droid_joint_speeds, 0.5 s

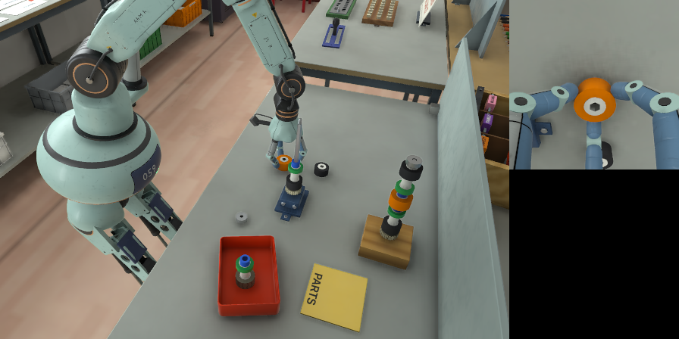R joints -19 33 112 -6 27 -37, 414 149 27, 1 0 -100, 48 88 0, 42, tips 0 -28 146, 25 14 147, -26 15 147. Torso joints 267. Base. Camera 621 -718 745, -25 72 -65, 94 33 1

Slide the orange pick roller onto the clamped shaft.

[0.00, -0.10, 0.01, 0.02, 0.09, -0.01, 0.81, 0.000, 0.000, 0.000, 0.000, 0.000, 0.000, 0.000, 0.000, 0.000, 0.000, 0.000, 0.000, 0.000]
